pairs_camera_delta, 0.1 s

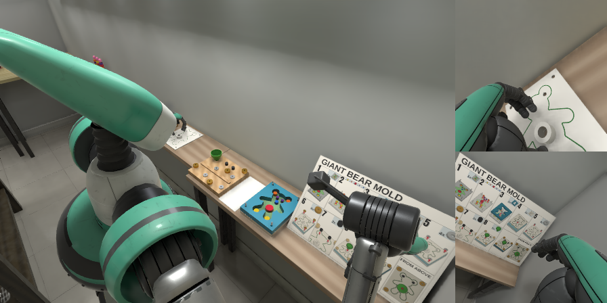R 263 191 466, 3 80 60, 83 -35 43, 96, tips 15 -12 123, 21 106 124, 4 106 125, -13 107 122, -28 104 102. L -280 -117 1434, 3 80 60, -72 44 -54, 50, tips 15 -15 124, 24 -80 126, 6 -80 126, -10 -41 65, -21 -39 59. Base. Camera 810, -3 -80 -60

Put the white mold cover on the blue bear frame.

R: position x=+0 y=+0 z=+0 | L: position x=+0 y=+3 z=+3 grip=-2 thumb thumb_x=+0 thumb_y=-2 thumb_z=+0 index index_x=+0 index_y=+4 index_z=+0 middle middle_x=+0 middle_y=+3 middle_z=+0 ring ring_x=+0 ring_y=+0 ring_z=+0 little little_x=+0 little_y=+0 little_z=+0
